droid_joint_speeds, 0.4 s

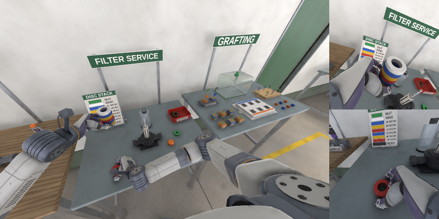R joints 48 16 -98 104 -7 -63 135, 438 135 14, 12 66 -74, 98 -18 0, 47, tips 15 4 125, 15 89 126, 6 44 74, -10 40 66, -21 39 60. L joints 34 45 -34 125 35 -59 95, 559 107 264, 27 -77 -57, -94 -33 0, 29, tips 14 -15 124, 16 -78 126, 5 -40 64, -10 -42 57, -22 -41 51. Torso joints 728. Base. Camera 130 -28 649, 71 -26 -65, -34 -94 0

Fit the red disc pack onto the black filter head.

[0.00, -0.01, 0.01, -0.01, 0.00, 0.00, -0.01, 0.57, 0.002, 0.017, 0.000, 0.000, -0.017, 0.000, 0.000, 0.000, -0.004, 0.000, 0.000, -0.004, 0.000, 0.000, -0.003, 0.00, 0.00, 0.00, 0.00, 0.01, 0.00, 0.00, 0.85, 0.000, 0.000, 0.000, 0.000, 0.000, 0.000, 0.000, 0.000, 0.000, 0.000, 0.000, 0.000, 0.000, 0.000, 0.000, -0.002, 0.000, 0.000, 0.000]
